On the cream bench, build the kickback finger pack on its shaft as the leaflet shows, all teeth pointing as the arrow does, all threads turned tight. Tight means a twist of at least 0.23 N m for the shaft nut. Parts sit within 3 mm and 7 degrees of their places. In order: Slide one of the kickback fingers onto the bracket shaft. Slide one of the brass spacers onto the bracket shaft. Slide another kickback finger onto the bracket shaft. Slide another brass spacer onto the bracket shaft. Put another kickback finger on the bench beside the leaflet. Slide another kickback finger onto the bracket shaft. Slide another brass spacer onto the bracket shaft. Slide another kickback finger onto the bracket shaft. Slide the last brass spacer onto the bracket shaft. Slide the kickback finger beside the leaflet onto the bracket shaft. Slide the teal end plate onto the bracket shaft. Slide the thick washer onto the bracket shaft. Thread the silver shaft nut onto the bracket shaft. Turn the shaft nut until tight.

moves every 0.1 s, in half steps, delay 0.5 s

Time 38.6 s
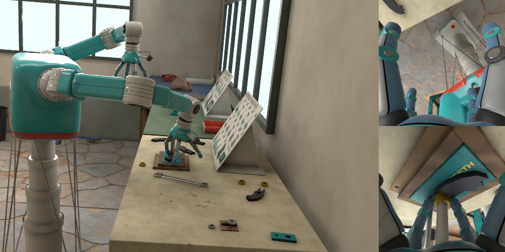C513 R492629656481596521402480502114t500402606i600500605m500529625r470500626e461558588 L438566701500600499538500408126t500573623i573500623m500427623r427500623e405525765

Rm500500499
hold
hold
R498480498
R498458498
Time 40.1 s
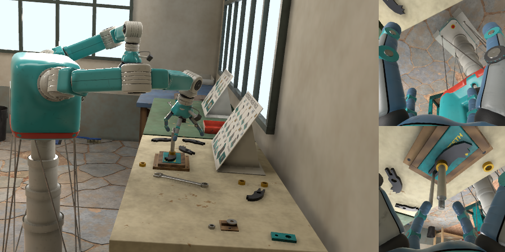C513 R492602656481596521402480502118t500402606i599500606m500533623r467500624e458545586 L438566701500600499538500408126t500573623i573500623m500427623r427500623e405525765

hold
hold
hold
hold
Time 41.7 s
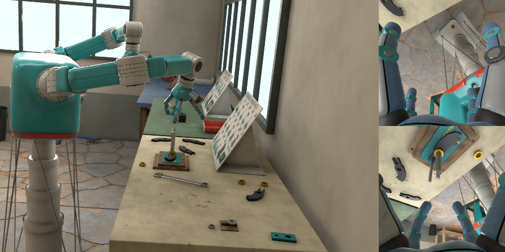C513 R491590653481596522402480504118t500402606i599500606m500533623r467500624e455541584 L439566699500600499536500407126t500573623i573500623m500427623r427500623e407525764

L500498498 B497494443
R498498498 B497492435
R498498496500502500500 B496490430
L500498498 B495488426
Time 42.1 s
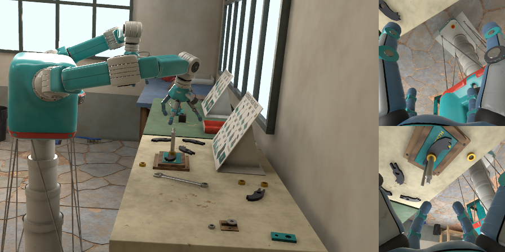C513 R488589643483596523403480512118t500402606i599500606m500533623r467500624e445541576 L439566694500600499529500404126t500573623i573500623m500427623r427500623e413525760

B495486421
B495483419
B494480418
R498498500 B494477417
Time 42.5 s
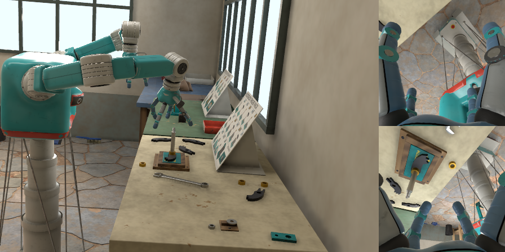C513 R478589622487596526406480528118t500402606i599500606m500533623r467500624e423541563 L438566680500600500512500401126t500573623i573500623m500427623r427500623e425525749

B495475415
B496472415
B498470419
B499467422
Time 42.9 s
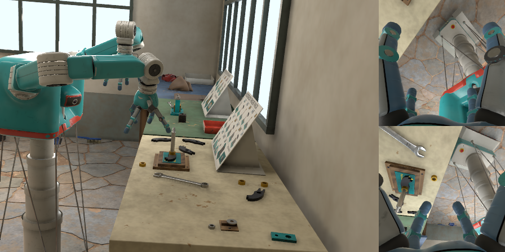C513 R460590597493596528415480549118t500402606i599500606m500533623r467500624e393541552 L435566663500600500490500401126t500573623i573500623m500427623r427500623e437525733

L498498500 B501465430
B502462444
R502498500 B503461457
R502496502 B503459470
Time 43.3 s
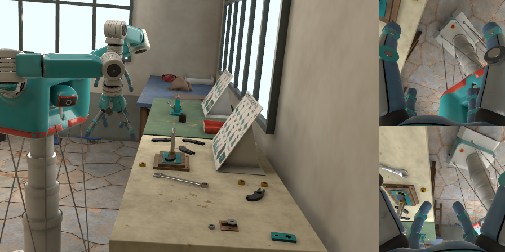C513 R437590578499596529428480566118t500402606i599500606m500533623r467500624e362541549 L427566648500600500469500405126t500573623i573500623m500427623r427500623e444525716

B503457482
R502498502 B502456485
R498496502 L496496504 B502456492
hold
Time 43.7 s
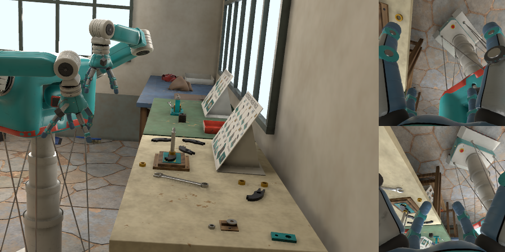C513 R413590564506596528443480580118t500402606i599500606m500533623r467500624e335541551 L417566635500600500450500414126t500573623i573500623m500427623r427500623e449525698

hold
hold
hold
L517510519500506500500t500494500i494500500m500506500r506500500 B500500500
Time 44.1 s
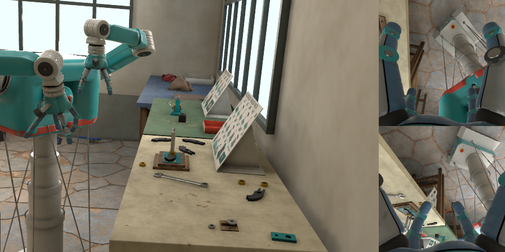C513 R408590561507596528448480583118t500402606i599500606m500533623r467500624e331541551 L415566631500600500445500417126t500573623i573500623m500427623r427500623e450525694

L536522538500516500500t500488500i488500500m500512500r512500500
L550532555500526500500t500488500i488500500m500512500r512500500
R502496504 L562536564500534500500t500491500i489500500m500511500r511500500
R504498502 L570542567500540500500t500494500i489500500m500511500r511500500
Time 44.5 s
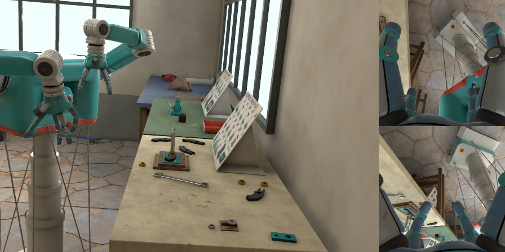C513 R408590561507596528448480583118t500402606i599500606m500533623r467500624e331541551 L415566631499600500445500417126t500573623i573500623m500427623r427500623e450525694

R502498502 L569544571502542500500t500495500i489500500m500511500r511500500
L567542573502542500500t500495500i489500500m500511500r511500500
L565542570500542500500t500494500i489500500m500511500r511500500
R496496500 L568542569500542500500t500493500i490500500m500510500r510500500
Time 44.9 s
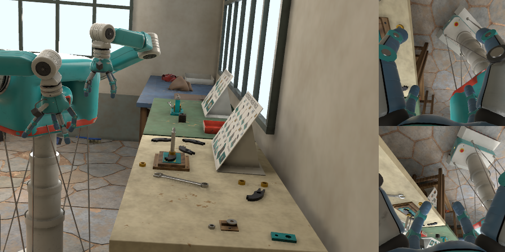C513 R407589561507596528448480583118t500402606i599500606m500533623r467500624e330541552 L423571640500600499433499426108t500561623i561500623m500439623r439500623e461531705

L570544567502544500500t500492500i495500500m500505500r505500500
R496498500 L568542567502544500500t500491500i496500500m500504500r504500500
L566542568500544500500t500492500
L567542571500542498500t500495499i487500498m500513498r513500498
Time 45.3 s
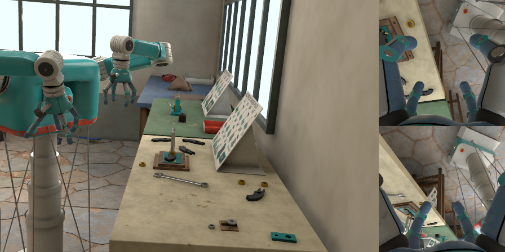C513 R408590561507596528448480583118t500402606i599500606m500533623r467500624e331541552 L439581655499600500414499449089t500554624i548500623m500452623r452500623e471540722

L567542571500542500500i499500500m500501500r501500500
L568542569500544500500t500499500e495520582
L568542569500544500500e489512575
L568542569500542500500i503500500m500497500
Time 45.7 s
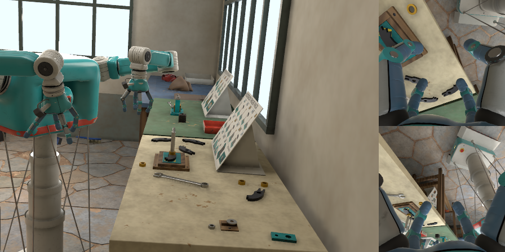C513 R408590561507596528448480583118t500402606i599500606m500533623r467500624e331541551 L454591669499600500402499479072t500544624i541500624m500459624r459500624e476548741

L570542569500542500500
L570542569500544500500
L568542569500544498500
L562540566500538498500
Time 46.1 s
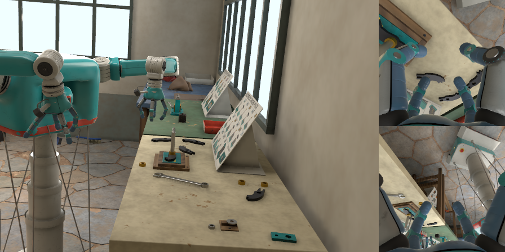C513 R408590561507596528448480583118t500402606i599500606m500533623r467500624e331542551 L470601684500600500401500511065t500540623i538500623m500462623r462500623e475553759

L558536560502534500500
L549528549502526500500
L536522538500516500500
L519510521
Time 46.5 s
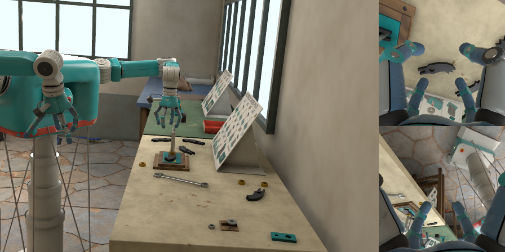C513 R408589561507596528448480583118t500402606i599500606m500533623r467500624e331542551 L485611699499600500409500542067t500540623i540500623m500460623r461500623e471556772

L505502508500502498500
hold
hold
hold
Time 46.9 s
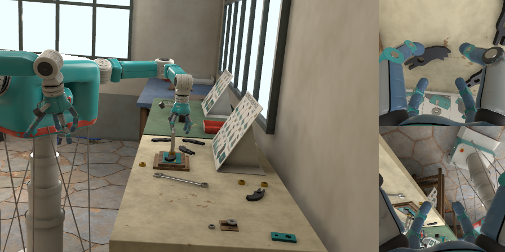C513 R408590561507596528448480583118t500402606i599500606m500533623r467500624e331542551 L497618710500600500421500561067t500540623i540500623m500460623r461500623e469558778

hold
L498494500
hold
L498494500
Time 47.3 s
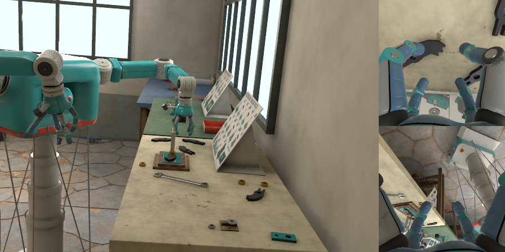C513 R408590561507596528448480583118t500402606i599500606m500533623r467500624e331542551 L498620712500600500422500562067t500540623i540500623m500460623r461500623e469558778

hold
hold
hold
L500524498
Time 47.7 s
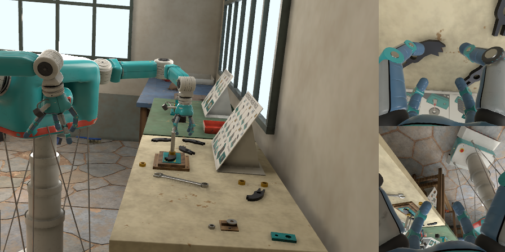C513 R408590561507596528448480583118t500402606i599500606m500533623r467500624e331542551 L498619712500600500422500562067t500540623i540500623m500460623r461500623e469558778

L504550494
L505564492500500502500
L504562494
L502552496
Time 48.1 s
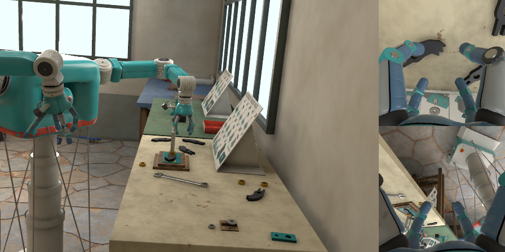C513 R408590561507596528448480583118t500402606i599500606m500533623r467500624e331542551 L498619712500600500422500562067t500540623i540500623m500460623r461500623e469558778

L500536500
L498518500
hold
L498502502500502500500
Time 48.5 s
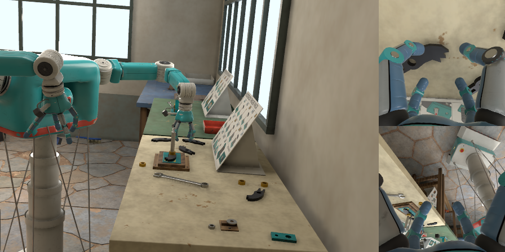C513 R408590561507596528448480583118t500402606i599500606m500533623r467500624e331542551 L499630710499600500422499562067t500540623i540500623m500460623r461500623e470564776

hold
hold
Lt500496500i496500500m500504500r504500500
Lt500495500i495500500m500505500r505500500
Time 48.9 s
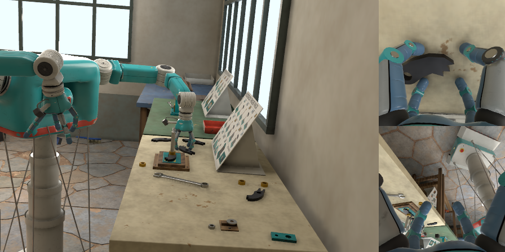C513 R408589561507596528448480583118t500402606i599500606m500533623r467500624e331542551 L500636710500600500422500562066t500540623i540500623m500461623r461500623e470567775

Lt500495500
Lt500495500i495500500m500505500r506500500
Lt500494500i495500500m500505500r506500500
Lt500494500i495500500m500505500
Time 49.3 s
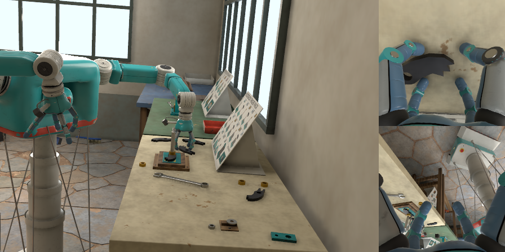C513 R408590561507596528448480583118t500402606i599500606m500533623r467500624e331542551 L500636710500600500422500563066t500540623i540500623m500461623r461500623e470567775

Lt500494500i495500500m500505500r506500500
Lt500494500i495500500m500505500r506500500
Lt500494500i495500500m500505500r506500500
Lt500494500i499500500m500505500r506500500
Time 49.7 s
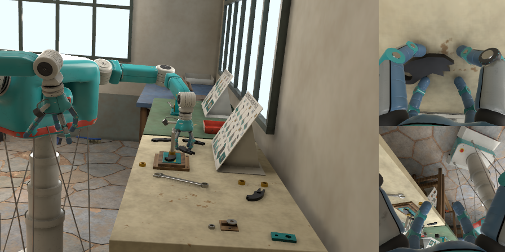C513 R408590561507596528448480583118t500402606i599500606m500533623r467500624e331542551 L500636710500600500422500563055t500534623i536500623m500465623r465500623e470567775

Lt500494500m500505500r506500500
Lt500494500m500505500r506500500
L498502502t500500499m500506500r506500500
Lr506500500
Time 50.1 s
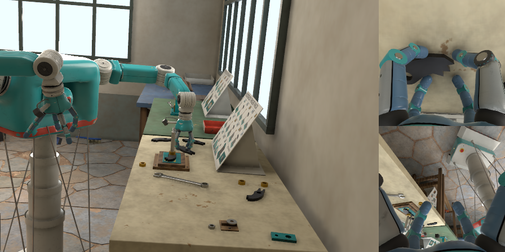C513 R408590561507596528448480583118t500402606i599500606m500533623r467500624e331542551 L500636710500600500422500563042t500526623i534500623m500471623r470500623e470567775

Lm500506500r506500500
Lm500506500r506500500
Lm500507499r506500499
Lm500507499r506500499
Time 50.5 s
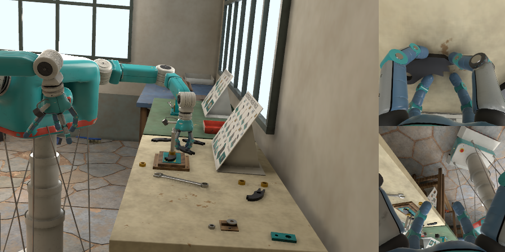C513 R408590561507596528448480583118t500402606i599500606m500533623r467500624e331542551 L500636710500600500422500563035t500521624i533500623m500473624r476500624e470567775

Lm500508499r506500500
Lr501500500
Li499500500m500507499
Lt500501500i499500500m500507499r499500499
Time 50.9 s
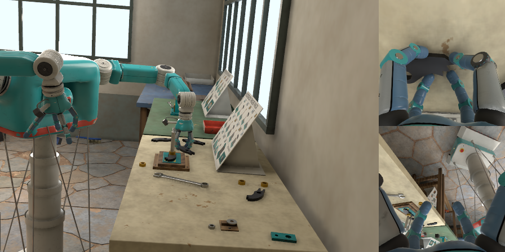C513 R408590561507596528448480583118t500402606i599500606m500533623r467500624e331542551 L500636710501600499422501563035t500523623i534500623m500474624r483500624e470567775

Lm500507499
Lm500508499
hold
Lm500508499
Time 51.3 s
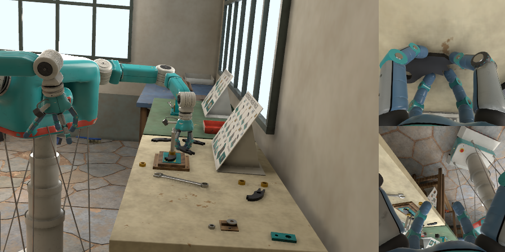C513 R408590561507596528448480583118t500402606i599500606m500533623r467500624e331542551 L500636710501600499422501563032t500523623i534500623m500477624r486500624e470567775

Lm500508498
Lm500509498
hold
hold
Lm500508499
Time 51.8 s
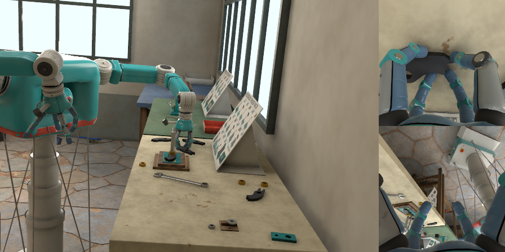C513 R408590561507596528448480583118t500402606i599500606m500533623r467500624e331542551 L500636710501600499422501563031t500524623i535500624m500479625r486500623e470567775

Li498500499
Lm500509498
Li498500499m500510498
Li499500500
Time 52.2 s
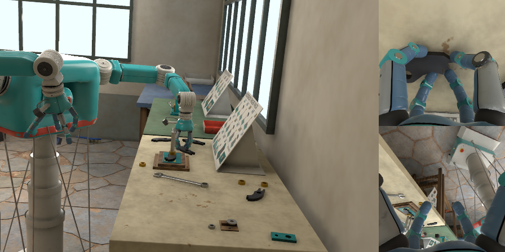C513 R408590561507596528448480583118t500402606i599500606m500533623r467500624e331542551 L500636710501600499422501563029t500524623i535500624m500482624r485500623e470567775

Li499500500m500509498
Li498500499m500506497r501500499
Lt500490496i485500496m500517491r512500494
Lt500482492i473500490m500528482r522500486
